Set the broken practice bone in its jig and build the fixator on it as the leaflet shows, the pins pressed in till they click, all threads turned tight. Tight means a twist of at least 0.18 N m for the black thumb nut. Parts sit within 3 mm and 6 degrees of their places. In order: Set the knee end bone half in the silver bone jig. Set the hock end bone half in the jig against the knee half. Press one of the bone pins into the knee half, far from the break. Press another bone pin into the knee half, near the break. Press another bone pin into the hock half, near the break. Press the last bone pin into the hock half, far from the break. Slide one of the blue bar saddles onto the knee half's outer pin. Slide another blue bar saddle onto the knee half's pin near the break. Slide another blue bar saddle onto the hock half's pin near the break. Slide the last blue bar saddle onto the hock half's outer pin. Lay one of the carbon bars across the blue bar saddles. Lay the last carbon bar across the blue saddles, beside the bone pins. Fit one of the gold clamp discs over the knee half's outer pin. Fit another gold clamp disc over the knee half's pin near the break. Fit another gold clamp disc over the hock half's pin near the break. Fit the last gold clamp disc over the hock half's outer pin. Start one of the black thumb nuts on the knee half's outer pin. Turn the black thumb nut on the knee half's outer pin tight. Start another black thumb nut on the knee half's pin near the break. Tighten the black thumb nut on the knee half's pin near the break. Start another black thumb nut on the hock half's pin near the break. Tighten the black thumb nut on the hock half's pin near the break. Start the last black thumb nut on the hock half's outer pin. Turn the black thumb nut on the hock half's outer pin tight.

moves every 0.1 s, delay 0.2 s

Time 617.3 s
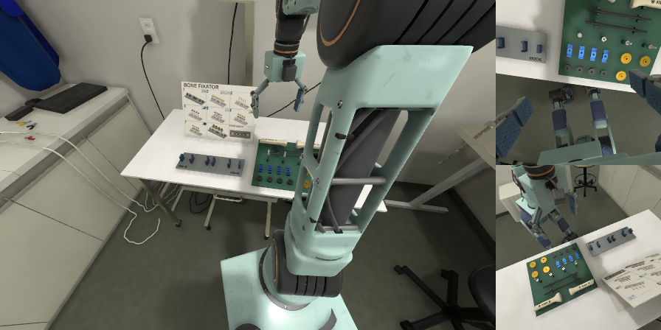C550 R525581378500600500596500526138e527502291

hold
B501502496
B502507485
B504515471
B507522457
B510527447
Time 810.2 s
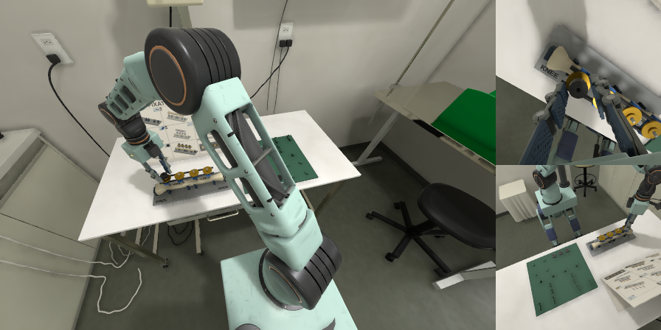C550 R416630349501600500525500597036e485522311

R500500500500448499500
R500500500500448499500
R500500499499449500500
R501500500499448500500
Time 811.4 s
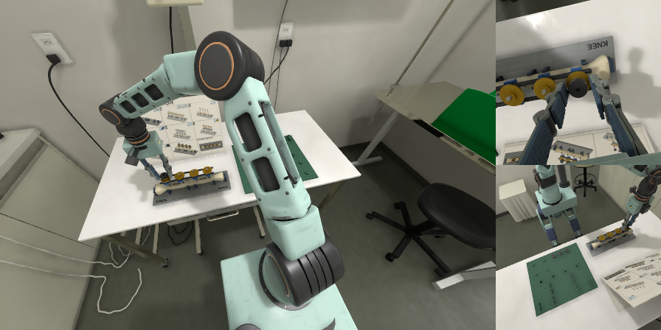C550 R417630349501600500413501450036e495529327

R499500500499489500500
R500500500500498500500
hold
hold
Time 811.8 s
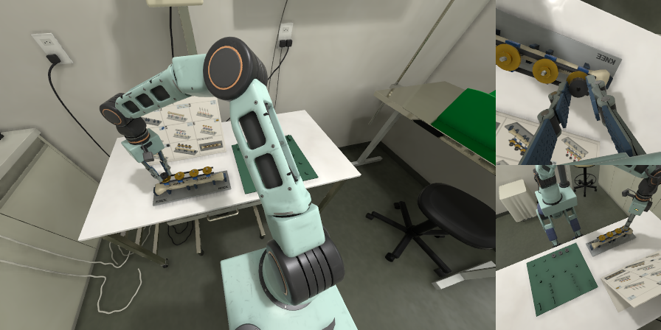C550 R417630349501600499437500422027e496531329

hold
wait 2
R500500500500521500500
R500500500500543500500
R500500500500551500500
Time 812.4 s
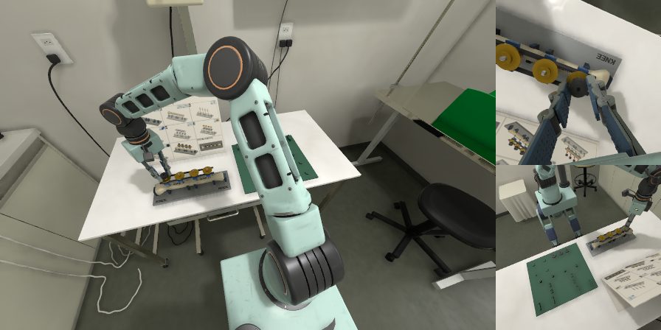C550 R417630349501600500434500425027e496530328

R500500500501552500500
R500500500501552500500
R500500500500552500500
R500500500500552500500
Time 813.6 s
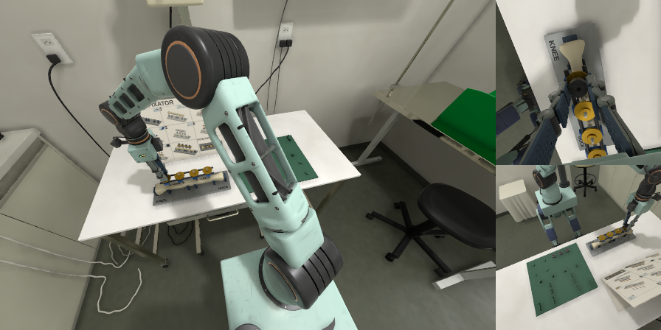C550 R416630349500600500491500600027e486523312

R500501500500552500500
R500501500500551500500
R500501500501551500500
R500501500501551500500
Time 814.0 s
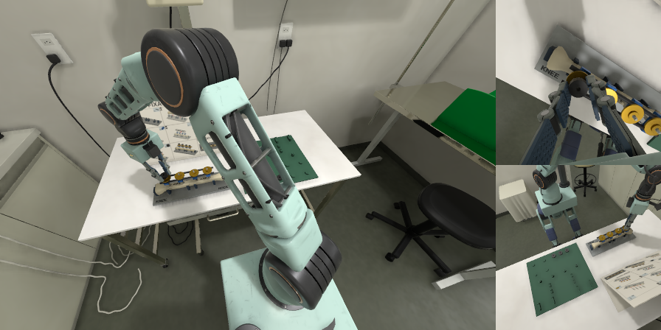C550 R416630349501600500563500577027e482522307

R500500500500551500500
R500500500500552500500
R500500500501552500500
R500500500501552500500
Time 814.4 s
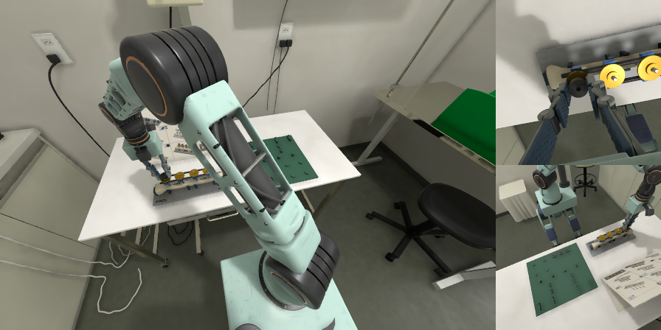C550 R416630349501600499599499512027e479522302

R500500500501552500500
R500500500500551500500
R500500500500552500500
R500500500501552500500
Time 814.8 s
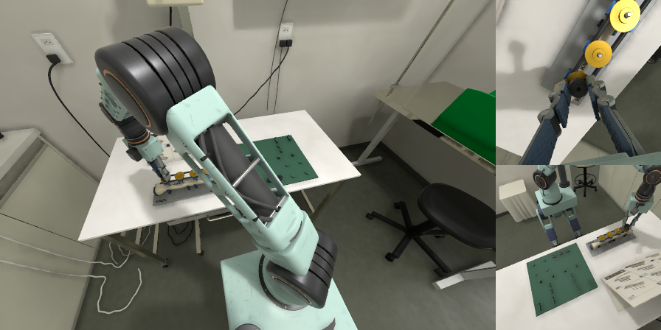C550 R416630349501600500579499438027e476522298

R500500500501551499500
R500500500501551500500
R500500500501552500500
R501500500501552500500
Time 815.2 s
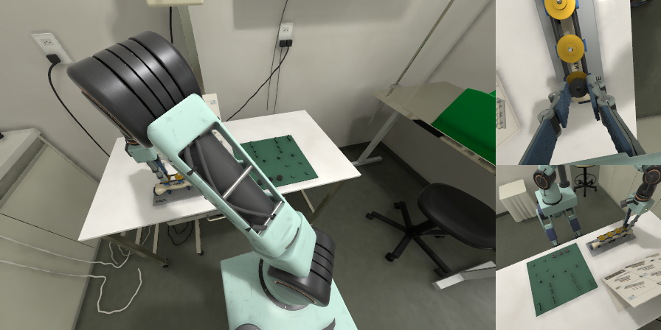C550 R416630349501600499513499401027e472523293

R500500500500548500500
R500500500500531500500
R500500500501512500509
R500500500501503500500
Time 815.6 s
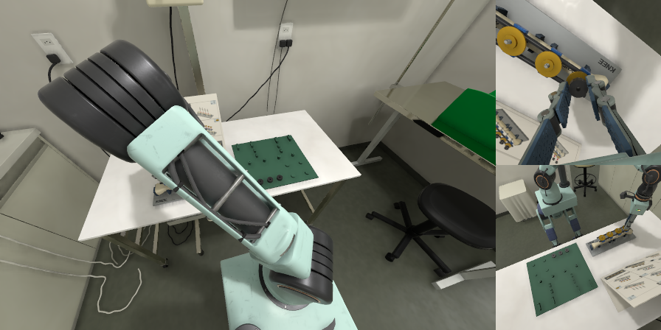C550 R416630349500600499444499417027e469524290

hold
hold
R500501500500478499500
R500500500499457499500
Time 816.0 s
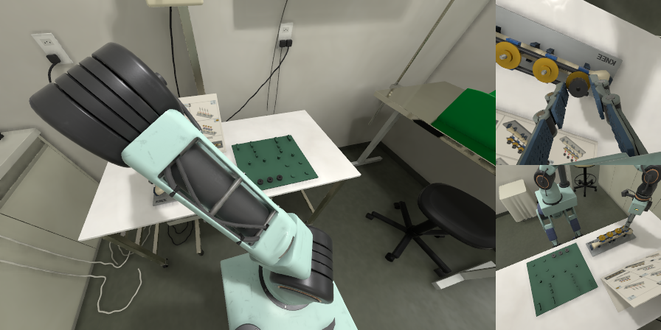C550 R416630349500600500439500420036e469524289

R500500501499448500500
R501500501499448500500
R500500500500448500500
R500499500500449500500
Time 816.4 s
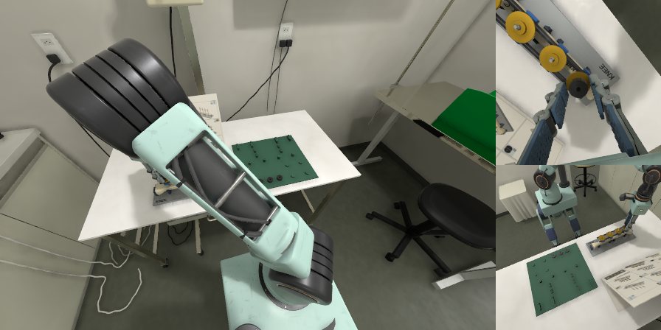C550 R416631349501600499506499400036e472523294

R500500500499448500500
R500500500499448500500
R500500500499448500500
R500500500499448500500
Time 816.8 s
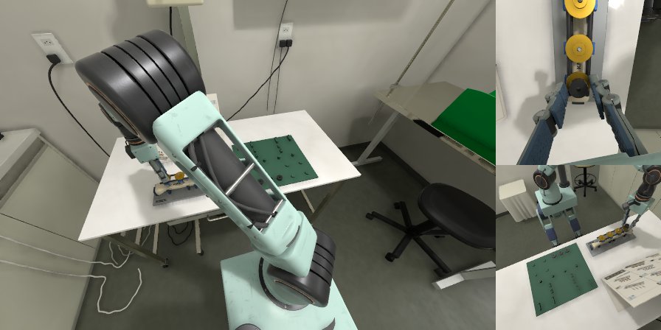C550 R416631349501600500567499426036e476522298

R500500500500449500500
R500500500500449500500
R500500500499448500500
R500500500499448500500
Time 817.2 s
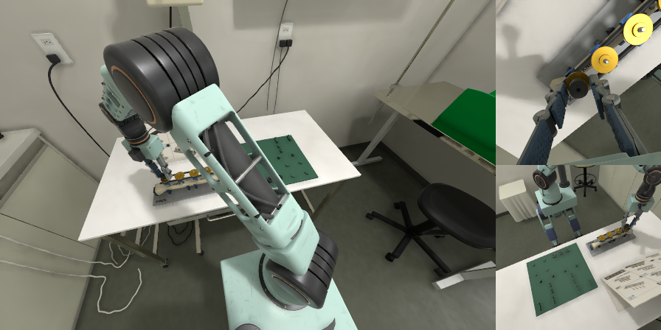C550 R416630349501600500600499494036e479522302

R500500500500449500500
R500500500500448500500
R500500500499448500500
R500500500499448500500
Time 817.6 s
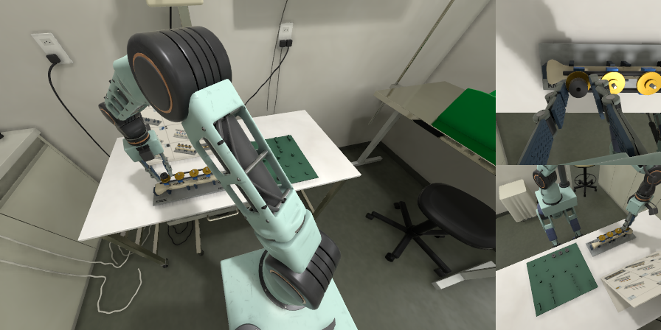C550 R416630349501600500568499574036e483522307

R500500500500448500500
R500501500500448500500
R500500500500448500500
R500500500499448499500
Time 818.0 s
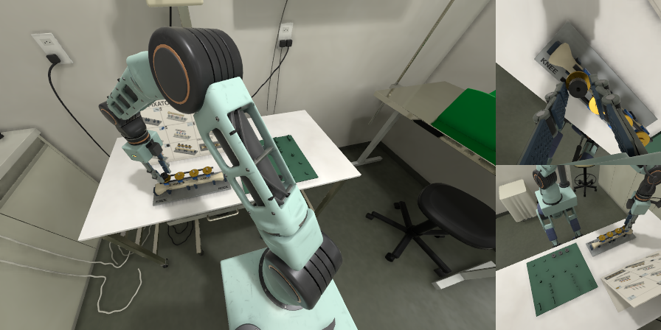C550 R416630349500600500506500600036e486523312

R500500499499448499500
R500500500500449500500
R500500500500449501500
R500500500499448500500
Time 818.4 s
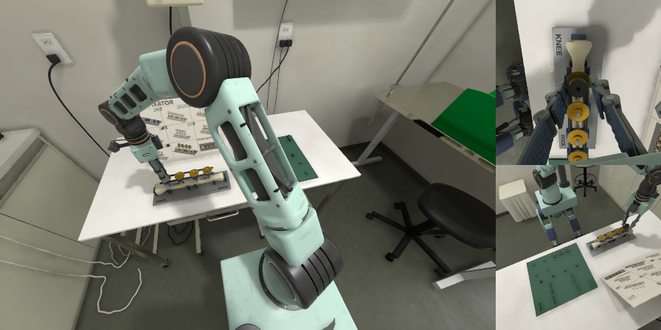C550 R417630349501600500434501575036e489524317

R500500500499449500500
R500500500500449500500
R500500500500449500500
R500500500500448500500
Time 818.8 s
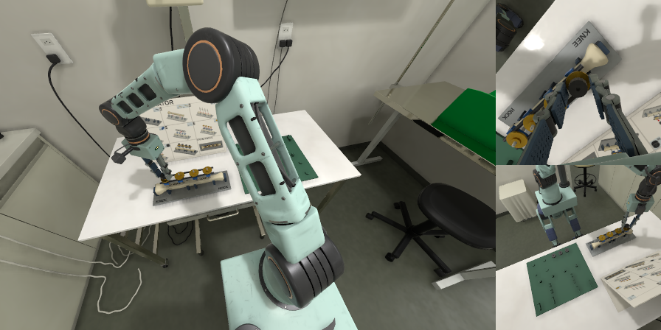C550 R417630349500600500400500507036e493527322

R500501500499448500500
R500500500499452500464
R500500500500470500500
R500500500500488500500
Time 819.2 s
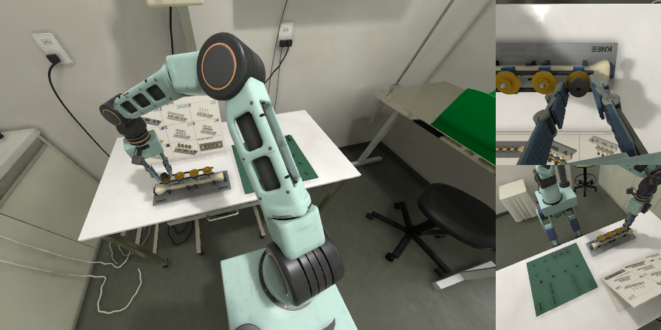C550 R417630349501600499424500435036e496530328

hold
hold
hold
hold
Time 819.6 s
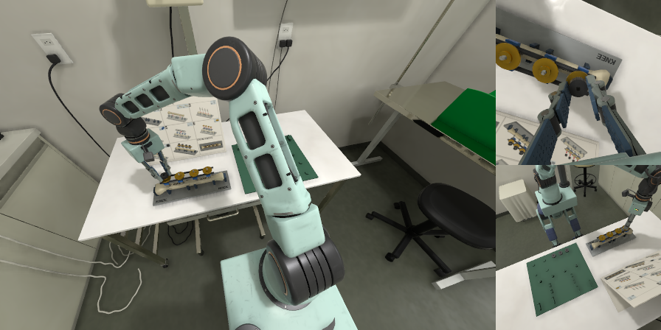C550 R417630349501600500438500422027e496531328

R500501500500523500500e499497497
R500501500500546500500
R500501500501554500500
R500501500501554500500
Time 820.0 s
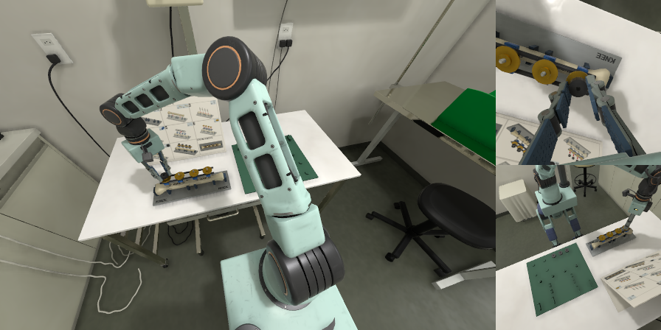C550 R417631349501600499421500438026e495530327

R500501500501554500500
R500501500500554500500
R500501500500555500500
R500501500501554500500
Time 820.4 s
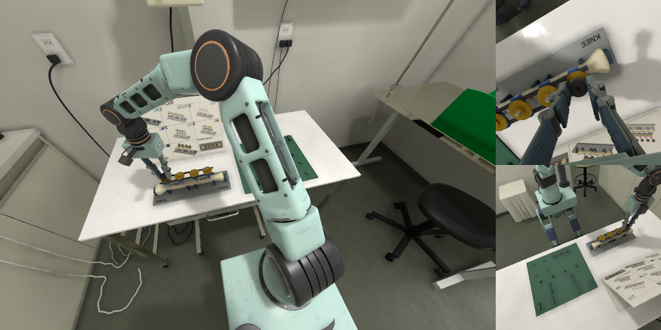C550 R417631349500600500401500515026e492526321

R500501500501555499500
R500501500500554499500
R500501500500555500500
R500501500501554500500
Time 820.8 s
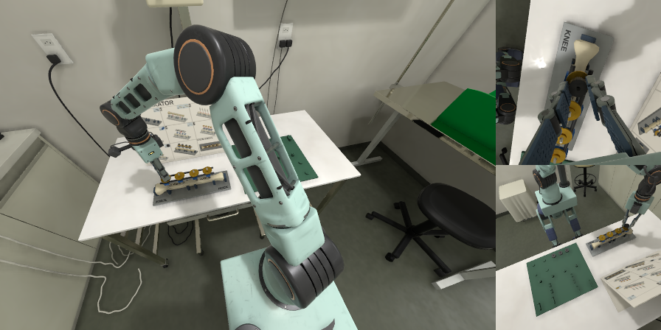C550 R417631349500600500444500583026e488524315

R500501500501553499500
R500501500500554499500
R501501500501554500500
R501501500501554500500
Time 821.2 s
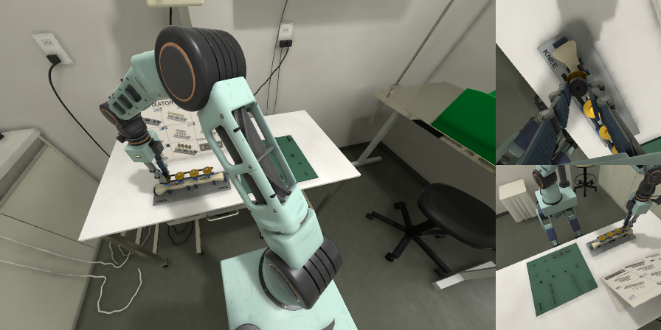C550 R416631349501600500522500598026e484522310

R500501500500554499500
R500501500500555499500
R500501500501555499500
R501501500501555499500
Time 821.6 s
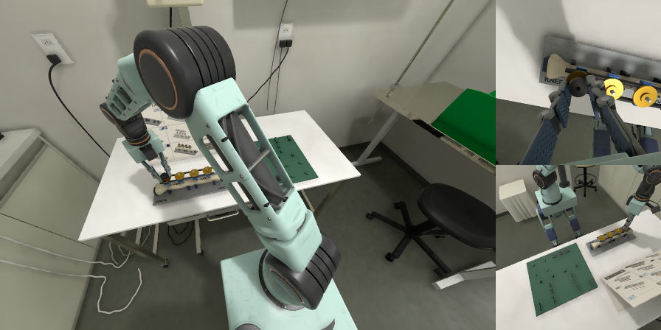C550 R416631349500600500586500551026e481522305

R501501500500554500500
R500501500500550500500
R500501500500531499500
R500501500500513499500
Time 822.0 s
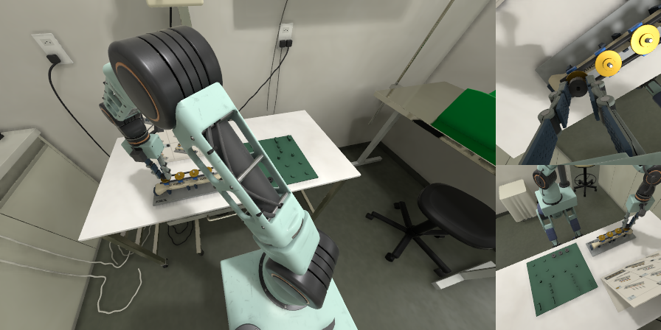C550 R416631349500600500596500473026e478522300

hold
hold
R500501500500494499500
R500501500500488499500
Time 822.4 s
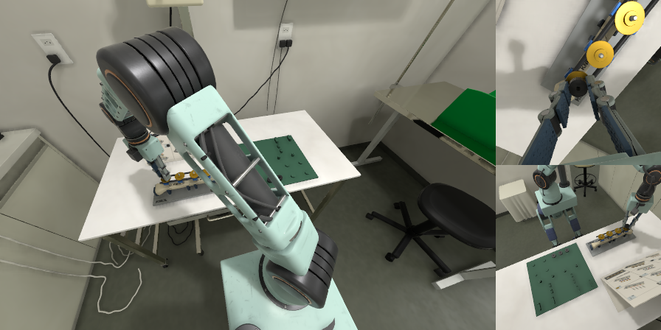C550 R416631349500600500589499455026e477522300

R501501500500490500500
R501501500500495500512
hold
hold
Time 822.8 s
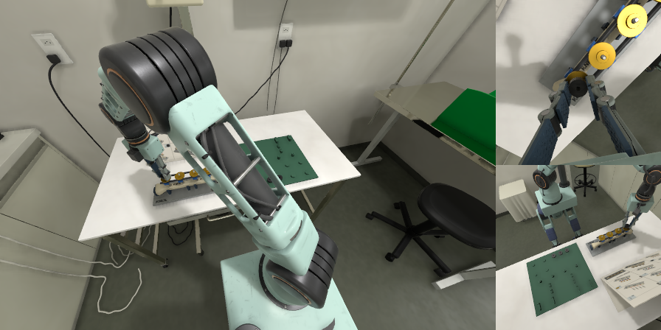C550 R416631349500600500594500465026e478522300

R499499500500499500500
hold
hold
R500487500
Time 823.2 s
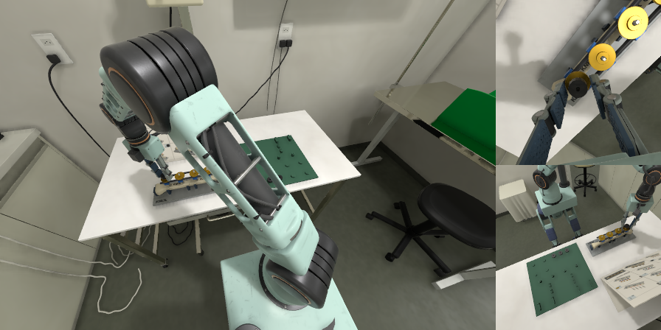C550 R416631349501600500594499467039e477522301

R503474500
R512464501
R522464503
R530476504500497500500
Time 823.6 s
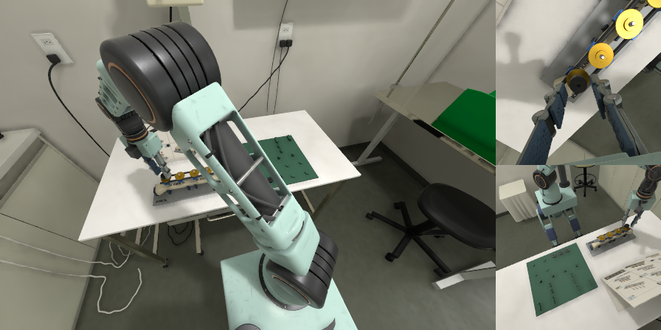C550 R418623349501600500594499467039e481518298

R535493503500494499500
R537504504500492499500
R538509504499490500500
R542512504499490500500
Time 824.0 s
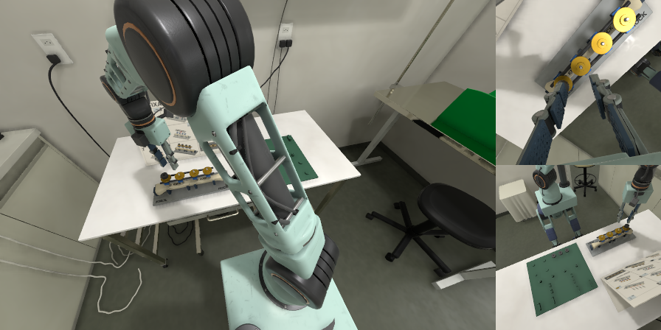C550 R431616350501600500596499473039e491511295

R545513505500491499500
R548514505500492499500
R549514505500492500500
R549514506500491500500
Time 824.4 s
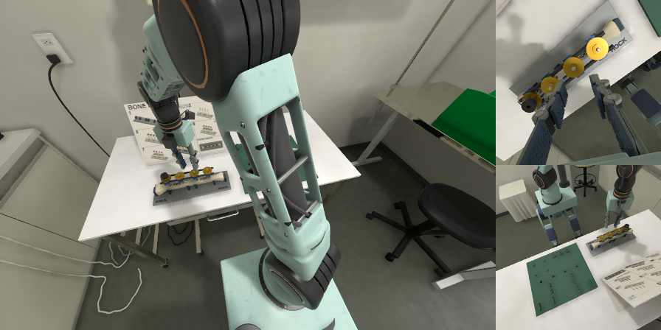C550 R450621353501600500599499487039e500508295

R548514505500491499500
R548514505500492499500
R549515505500492499500
R549514506500492499500
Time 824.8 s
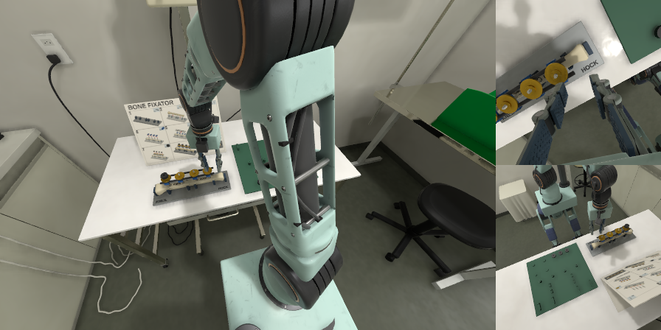C550 R471627355500600500600500500039e508506294

R548514506500492499500
R548514505500492500500
R547514504500492500500
R541512504500492499500
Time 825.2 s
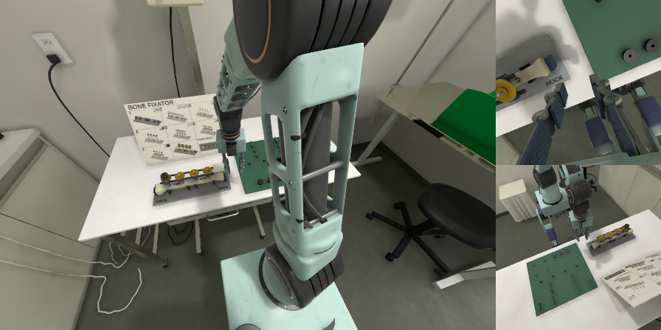C550 R495634358500600500599500513039e514505296

R534511504500493499500
R527512503500495499500
R524514503500496499500
R516517502500497499500
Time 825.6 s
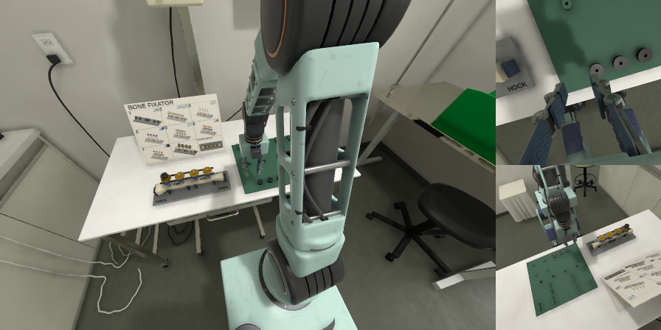C550 R509639359500600500597500523039e518506300

R509519501
R503515500
R501508500
R500503500
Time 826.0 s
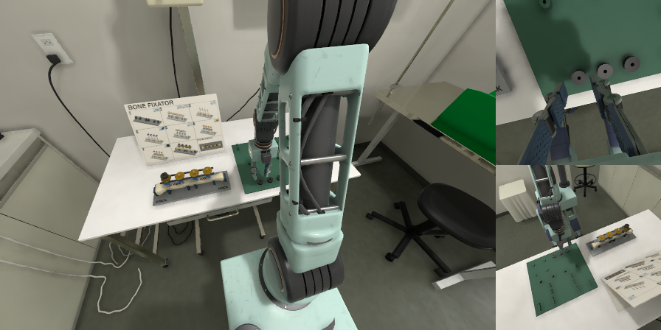C550 R515646360501600500596499526039e518508306

hold
hold
R500509499
R500518499500500501500
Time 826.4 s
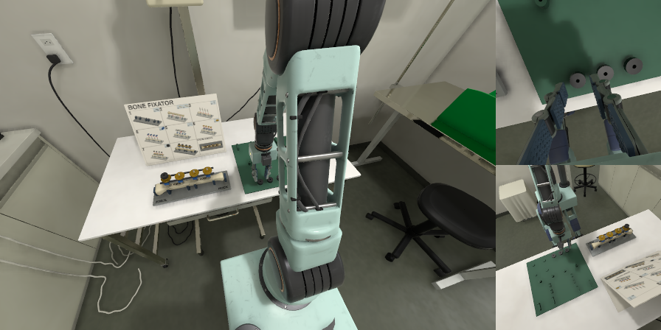C550 R515648360501600500597499526039e518509306

R500520500
R500515500
R499510500
R499506500
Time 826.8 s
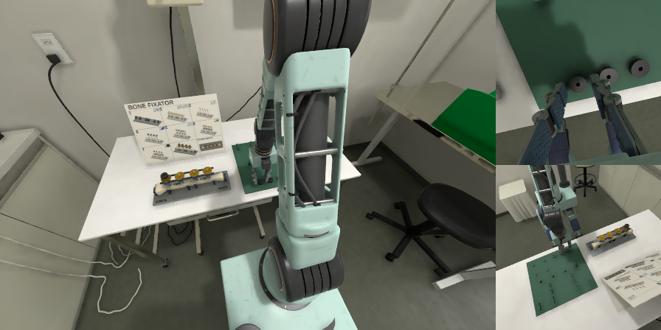C550 R515655360500600500597500526039e517512312

R500503500
hold
hold
R500500500501500500462
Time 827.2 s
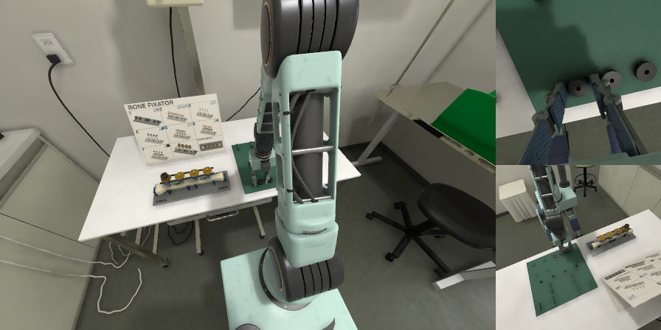C550 R515657360500600500597500526039e517513313

hold
hold
hold
hold
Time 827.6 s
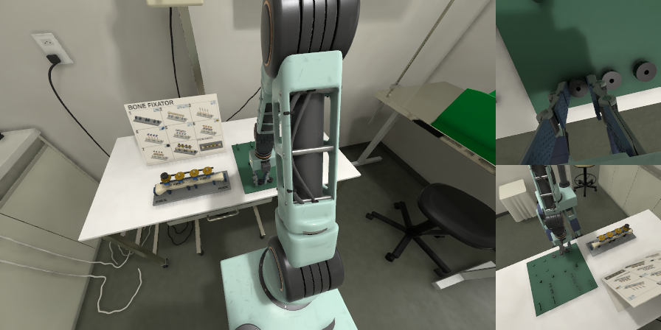C550 R515657360500600501597499526028e517513313

hold
hold
hold
R499486500
R497471500
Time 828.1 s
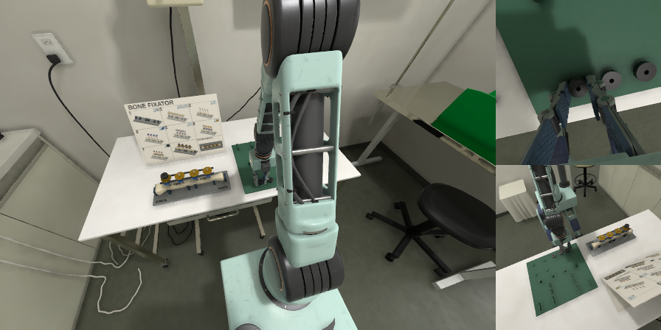C550 R515657360500600501597499526027e517513313

R490460499
R481458499
R468463498
R458472497
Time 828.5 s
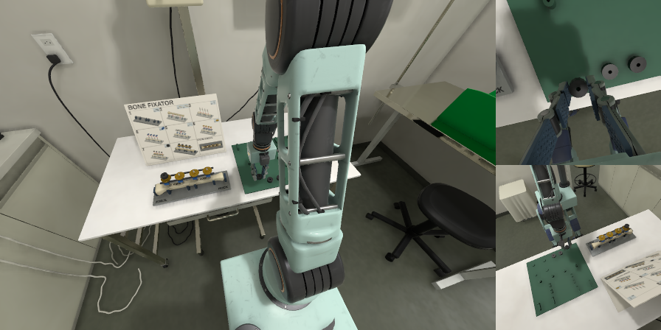C550 R511641360500600501597499526027e518506301

R451480496
R449487496499500500500
R448490496
R448490496
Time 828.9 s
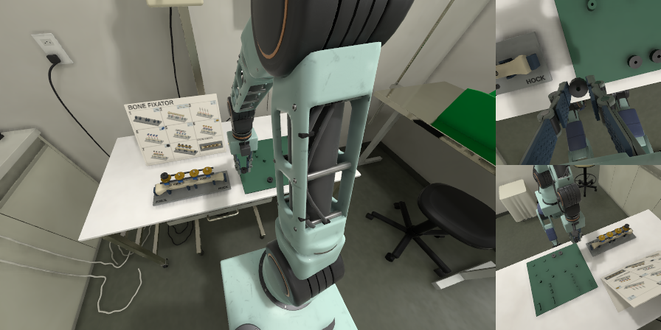C550 R491632358501600501597499526027e513505295

R448489496
R448490496
R448490496
R449490496
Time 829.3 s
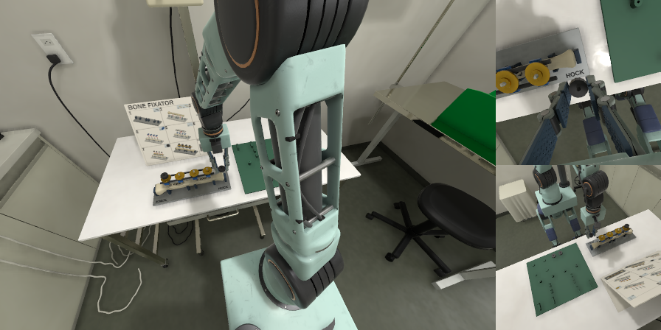C550 R468627356501600500597499526027e506506296

R449490496
R448490496
R449491496
R451495496
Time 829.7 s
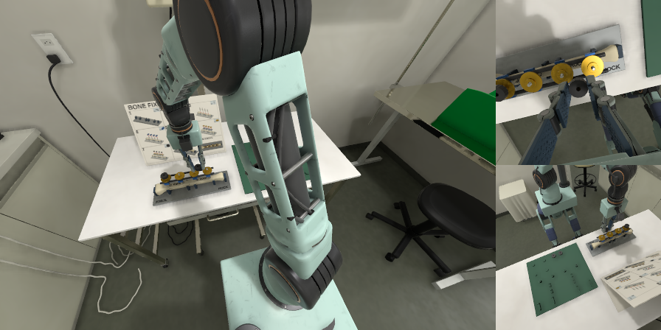C550 R445622354501600500597499526027e497510298

R466506497
R482515498
R493514499
R498509500
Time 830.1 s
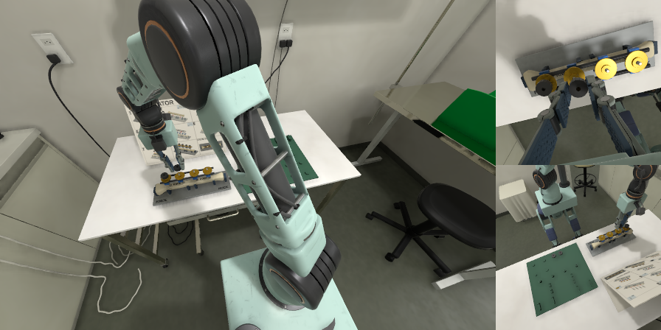C550 R430625352501600500596499526027e489515301

hold
hold
hold
hold
